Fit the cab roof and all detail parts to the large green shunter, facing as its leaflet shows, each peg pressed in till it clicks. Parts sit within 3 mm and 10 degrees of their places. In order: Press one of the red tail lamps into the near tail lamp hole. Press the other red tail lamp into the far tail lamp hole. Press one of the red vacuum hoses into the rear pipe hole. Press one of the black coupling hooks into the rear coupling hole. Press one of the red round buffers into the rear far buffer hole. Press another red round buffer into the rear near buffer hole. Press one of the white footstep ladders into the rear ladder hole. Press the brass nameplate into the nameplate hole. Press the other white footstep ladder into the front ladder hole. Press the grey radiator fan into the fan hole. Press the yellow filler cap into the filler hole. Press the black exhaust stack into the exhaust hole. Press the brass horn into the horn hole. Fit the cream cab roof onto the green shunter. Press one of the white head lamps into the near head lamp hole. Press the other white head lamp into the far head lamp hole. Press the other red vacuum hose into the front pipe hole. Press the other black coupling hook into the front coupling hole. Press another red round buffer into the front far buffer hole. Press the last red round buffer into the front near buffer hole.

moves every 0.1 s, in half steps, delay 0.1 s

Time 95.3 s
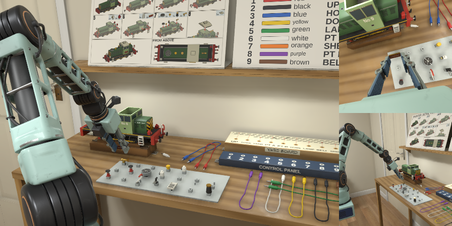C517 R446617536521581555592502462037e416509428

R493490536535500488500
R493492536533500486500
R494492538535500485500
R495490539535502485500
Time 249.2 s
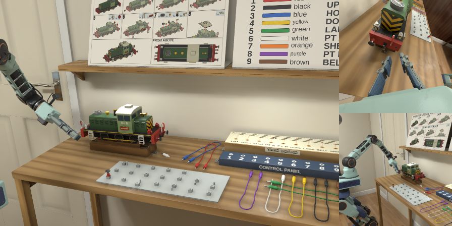C517 R391626586572562470506451413029e347523540

R533502433488480531500
R539498436488480531500
R540496438488480531500
R543494438488480531500
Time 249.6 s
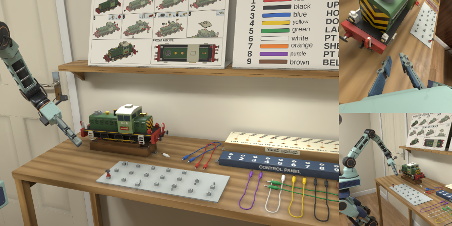C517 R398626573563573475528448419029e355514529

R543494438489478529500
R543492438489478529500
R544492439489478529500
R547492439488478531500
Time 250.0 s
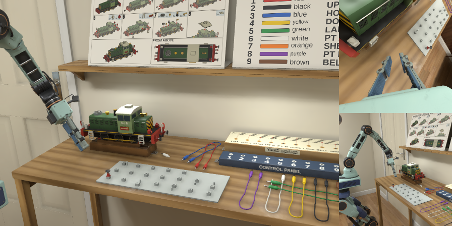C517 R407625560550584478552450431029e363505514

R549492438488478531500
R547492439489478529500
R544492439489478529500
R546494438488478528500
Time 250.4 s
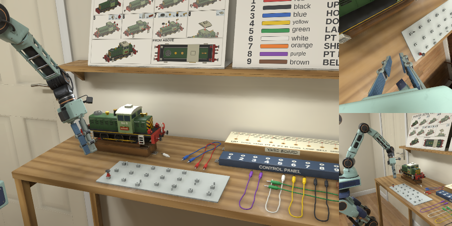C517 R419623545532592477575461447029e371500500

R546494441488476528500
R544494442489476529500
R544496442489478529500
R543500443488478528500e549518476
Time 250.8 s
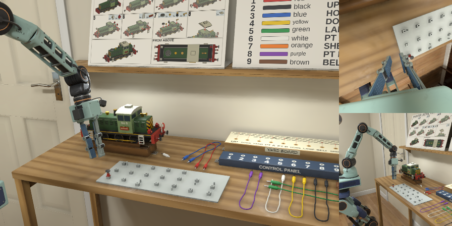C517 R427621533518595474588473462029e376501495

R541502445488476528500
R535506453489478527500
R527510464491482522500
R518512475494488517500
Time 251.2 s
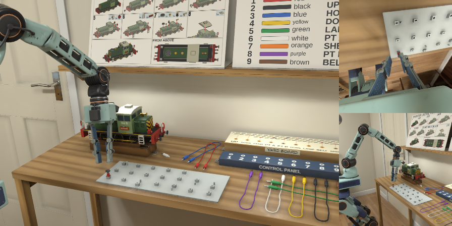C517 R436622522502595468597491479029e387506491

R512510483495490510500
R506508492497494506500
R501504499
hold
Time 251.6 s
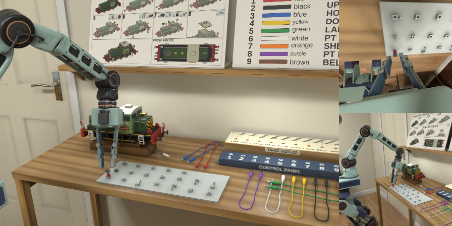C517 R439624518496593465599499487029e392509490

hold
hold
R500512500
R500522497
